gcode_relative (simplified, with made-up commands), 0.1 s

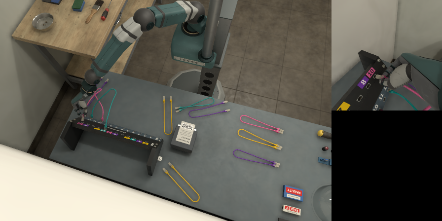R 473 669 989, -26 58 -78, 97 15 -21, 2, tips 16 35 124, 16 59 126, 6 45 63. Base. Camera -131 929 2090, 16 -34 -93, -95 -31 -5

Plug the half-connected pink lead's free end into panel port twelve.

G91 G1 X-0.1 Y1.2 Z-0.8 A-0.2 B-0.1 C0.0 S0.2
